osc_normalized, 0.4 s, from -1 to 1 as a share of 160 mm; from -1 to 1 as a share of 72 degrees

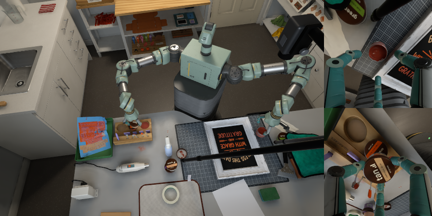R 546 -248 113, -1 0 -100, -77 63 1, 64, tips 0 -40 145, 42 15 146, -26 24 145. L 144 524 103, 1 0 -100, 98 20 0, 85, tips 0 51 147, 44 -25 147, -44 -25 146. Base. Camera 945 308 1280, -43 -33 -84, -52 85 -7

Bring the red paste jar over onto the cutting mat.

[0.255, -0.460, -0.004, 0.002, -0.001, 0.172, 0.32, 0.000, 0.000, 0.000, 0.000, 0.000, 0.000, 0.000, 0.000, 0.000, 0.002, -0.001, -0.003, 0.000, 0.000, 0.000, -0.21, 0.000, 0.000, 0.000, 0.000, 0.000, 0.000, 0.000, 0.000, 0.000, 0.000, 0.000, 0.000]
